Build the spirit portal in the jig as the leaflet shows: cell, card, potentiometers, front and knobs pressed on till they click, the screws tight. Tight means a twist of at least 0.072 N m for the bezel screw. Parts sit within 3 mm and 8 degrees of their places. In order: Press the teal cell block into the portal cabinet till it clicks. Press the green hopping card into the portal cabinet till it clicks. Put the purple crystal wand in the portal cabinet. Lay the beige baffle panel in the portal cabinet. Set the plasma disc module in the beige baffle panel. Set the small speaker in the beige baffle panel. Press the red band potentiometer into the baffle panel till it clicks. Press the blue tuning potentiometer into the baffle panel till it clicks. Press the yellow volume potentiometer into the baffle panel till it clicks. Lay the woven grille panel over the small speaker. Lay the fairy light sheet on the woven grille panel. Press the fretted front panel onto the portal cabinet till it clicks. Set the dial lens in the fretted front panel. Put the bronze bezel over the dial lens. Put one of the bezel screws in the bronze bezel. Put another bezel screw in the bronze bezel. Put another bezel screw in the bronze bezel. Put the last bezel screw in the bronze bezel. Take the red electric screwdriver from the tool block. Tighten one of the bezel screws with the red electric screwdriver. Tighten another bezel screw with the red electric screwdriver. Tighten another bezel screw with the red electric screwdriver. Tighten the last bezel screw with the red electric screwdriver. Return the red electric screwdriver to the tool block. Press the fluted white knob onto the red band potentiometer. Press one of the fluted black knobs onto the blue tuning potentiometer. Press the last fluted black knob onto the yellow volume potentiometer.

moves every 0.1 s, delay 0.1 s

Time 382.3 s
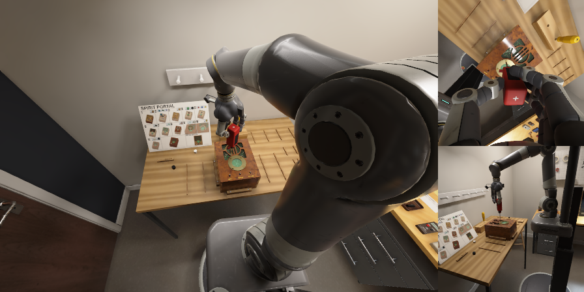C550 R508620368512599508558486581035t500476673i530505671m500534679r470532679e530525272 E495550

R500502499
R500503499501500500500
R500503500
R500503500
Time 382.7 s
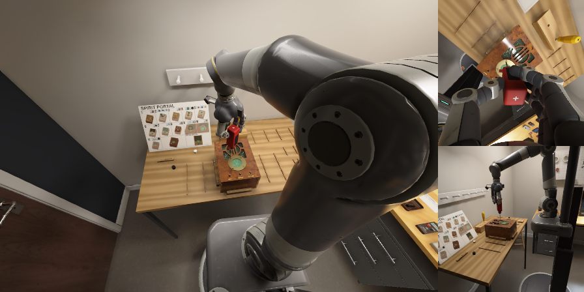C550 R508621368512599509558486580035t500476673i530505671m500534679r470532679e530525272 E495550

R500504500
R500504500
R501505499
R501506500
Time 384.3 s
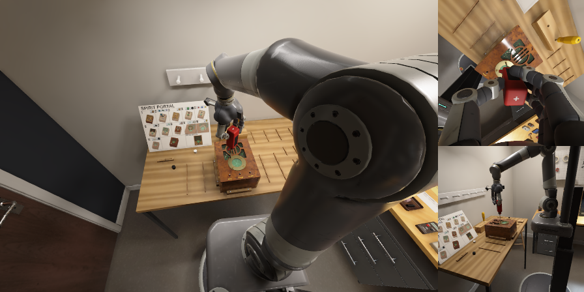C550 R508623368512599510558485580035t500477673i530505671m500535679r470533679e530525273 E495550

hold
hold
hold
hold
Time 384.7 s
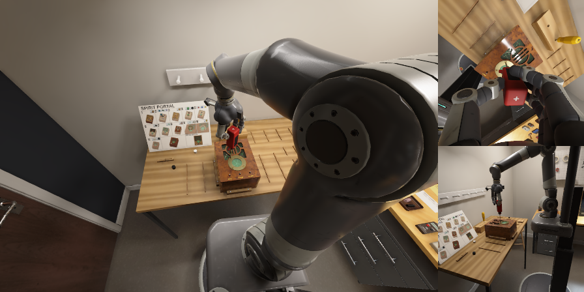C550 R508623368512599510558485580035t500477673i530505671m500535679r470533679e530525273 E495550

hold
hold
hold
hold
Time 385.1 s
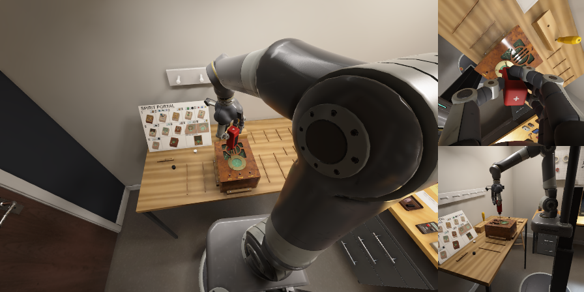C550 R508624368512599510558485580035t500477673i530505671m500535679r470533679e530525273 E495550

hold
hold
hold
hold
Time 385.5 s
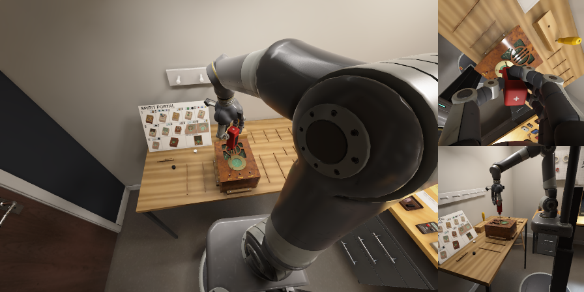C550 R508624368512599510556485581035t500477673i530505671m500535679r470533679e530525273 E495550

hold
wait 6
R500504499
R500502499499501500500
R501499499499500500500
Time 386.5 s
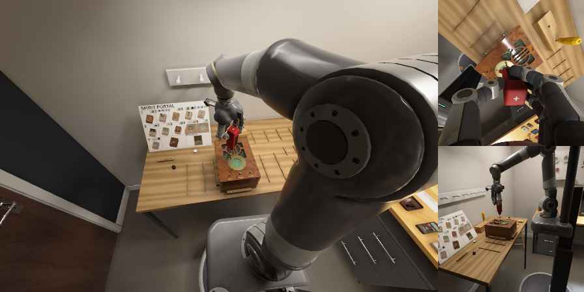C550 R508624368512599510556485581035t500477673i530505671m500535679r470533679e530525272 E495550

R501498499500499501500
R500497499500498501500
R500497499500498500500
R500497499500497500500
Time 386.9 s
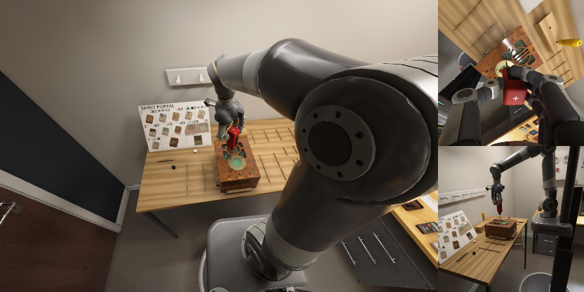C550 R508623368511599509554486583035t500476673i530505671m500535679r470532679e530525272 E495550

R500498499500497500500
hold
hold
hold
hold
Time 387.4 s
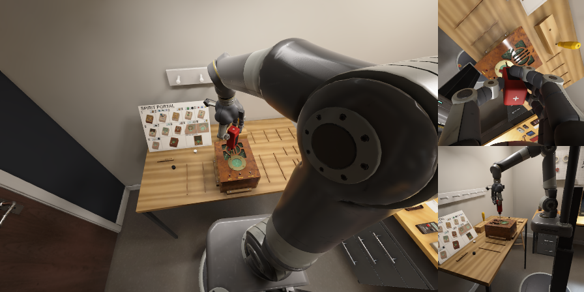C550 R508623367511599510551486585035t500476673i530505671m500535679r470533679e531525271 E495550

R500491500
R500482501500499500500
R500476506500497500500
R500477515500494499500
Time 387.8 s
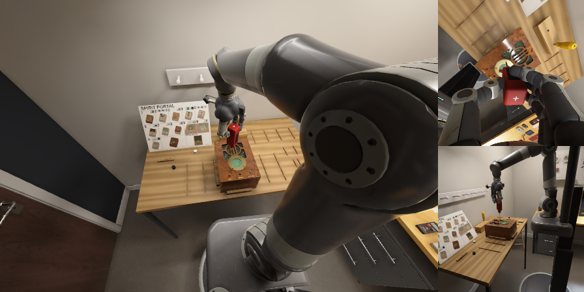C550 R508618368511599510550486585035t500476673i530505671m500535679r470532679e531525270 E495550

R500488529501489499500
R499502542502485499500
R500511550502482499500
R501515554503481499500
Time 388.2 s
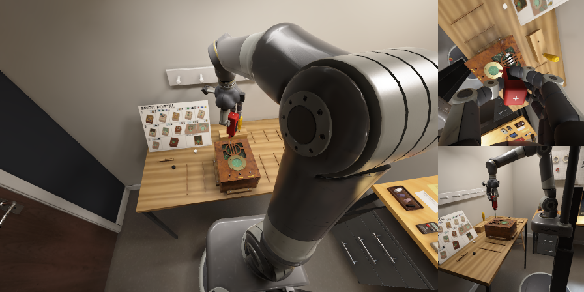C550 R508615382510599514533484593035t500476673i530505671m500535679r470532679e528526278 E495550

R501518555504480499500
R500519555504479499500
R500520552504480500500
R501520549504482500500
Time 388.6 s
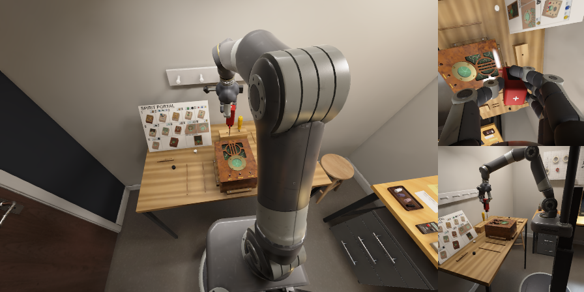C550 R507623406506598519503481598035t500476673i530505671m500535679r470532679e522531296 E495550

R501519542504485500500
R501518535503487500500
R500519525503490501500
R500519516502494501500
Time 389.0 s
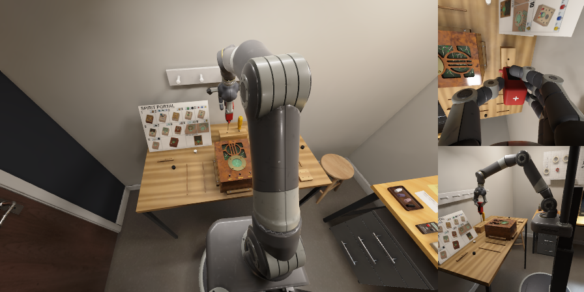C550 R507632424501597523482478596035t500476673i530505671m500535679r470532679e520539312 E495550

R501515508
R500511502501499500500
R499506499
R500501499
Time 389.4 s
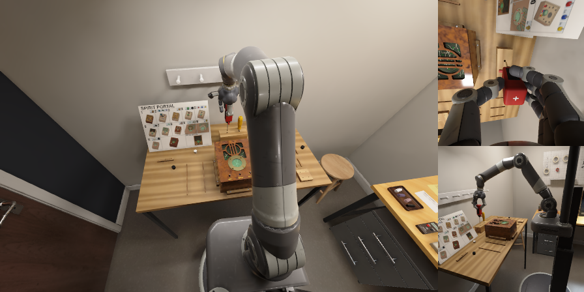C550 R507639427500597524478477595035t500476673i530505671m500535679r470532679e521542317 E495550

R500498500501500500500
hold
R500499499
hold
hold
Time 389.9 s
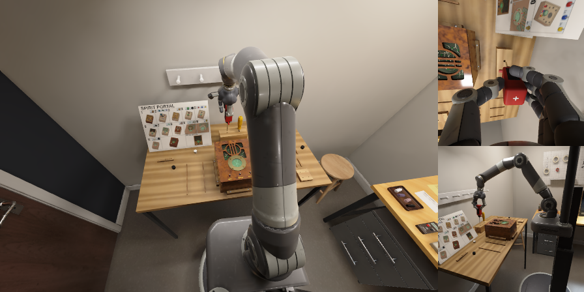C550 R507639427499597525478476595035t500476673i530505671m500535679r470532679e521542317 E495550

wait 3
R501500496501498500500
R502501493501497500500
R501501495
R501503499
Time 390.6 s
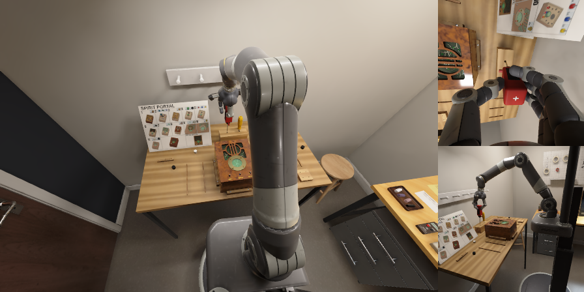C550 R508640426499597525476475594035t500476673i530505671m500535679r470532679e521541315 E495550

R500506501
R500507500
R500507500
R500507500
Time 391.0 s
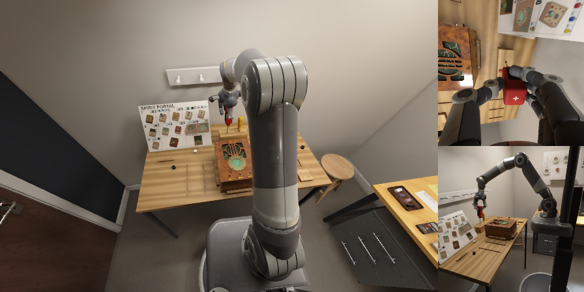C550 R508642425499597525476475594035t500476673i530505671m500535679r470532679e521541316 E495550

R500508500t500533483r500472490
R501508500
R501508500e495503503
R500509500
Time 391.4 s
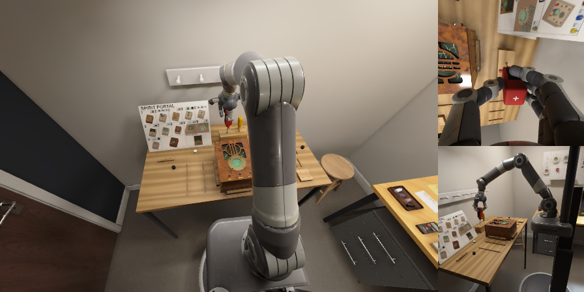C550 R508646426499597525476475594035t500476673i530505671m500535679r470532679e521542317 E495550

R498510502499499499500
R500512503498500499500
R500516504
R500519504497500500500
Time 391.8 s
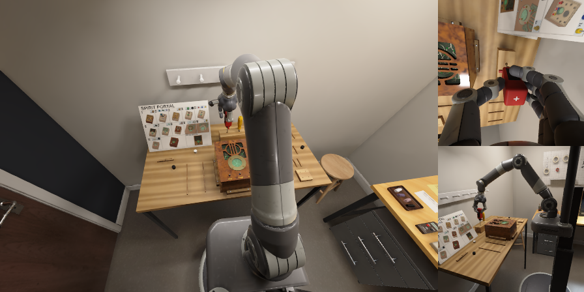C550 R507649427499597525475476594035t500477672i530505671m500535679r470533679e519544320 E495550

R500516505495500500500
R500513506494500499500t500531485m500467490r500470490
R500508506495500499500
R499505504496500500500
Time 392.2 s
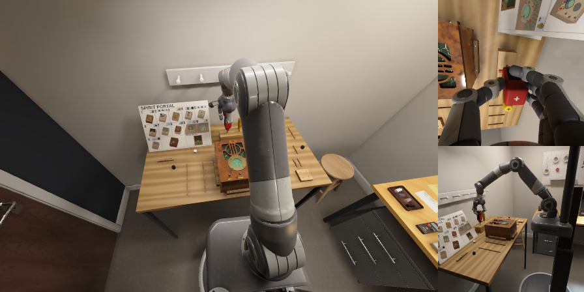C550 R507655429500598519475481595035t500478672i530505671m500536679r470533679e518549325 E495550

R500501502
hold
hold
hold
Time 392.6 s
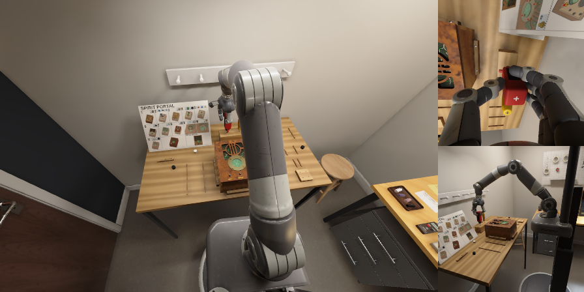C550 R507657430500599516475485596035t500477673i530505671m500535679r470533679e518551328 E495550

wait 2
R500499500t500517493m500483496r500485496
Rt500501500m500499500r500499500
Rt500499500i500502500m500501500r500501500
Rt500498500i500503500m500503500r500503500
